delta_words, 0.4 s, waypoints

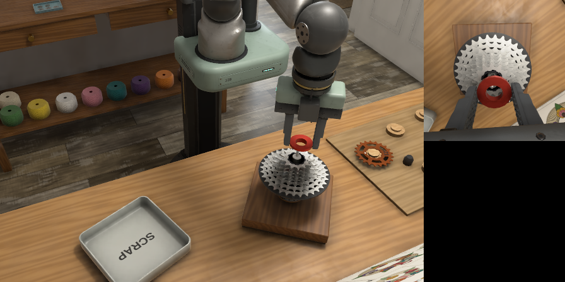R 166 525 596, 0 100 0, 98 0 -19, 41. Base. Camera 711, 0 66 75, 100 0 0

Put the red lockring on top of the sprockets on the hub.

R left 3 down 4 near 1 ccw 6 close 40
